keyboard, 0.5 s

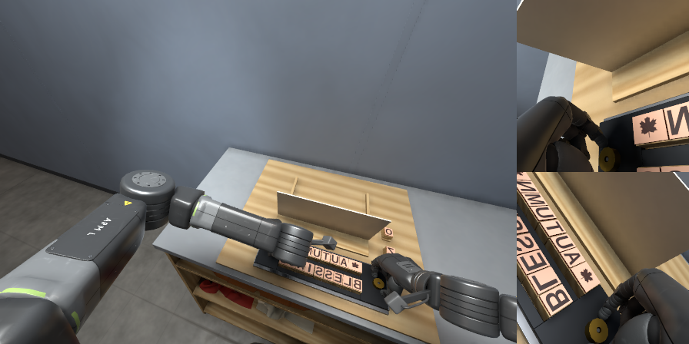R 316 584 209, 1 100 -1, -10 1 99, 16, tips 15 26 124, 15 69 125, 7 44 63, -10 42 57, -22 41 51. L 32 583 313, -20 98 -2, 10 0 -99, 17, tips 15 -25 124, 15 -70 125, 6 -43 70, -10 -41 62, -22 -40 55. Base. Head 7 42. Camera 1488, 0 67 74, 100 0 0

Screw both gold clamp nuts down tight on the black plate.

R> q18 x6 thumb 0 4 0 index 0 -5 0 middle 0 0 12 ring 0 -1 10 little 0 -1 8 L> w1 q18 x7 thumb 0 -5 0 index 0 6 0 middle 0 0 2 ring 0 1 4 little -1 0 3
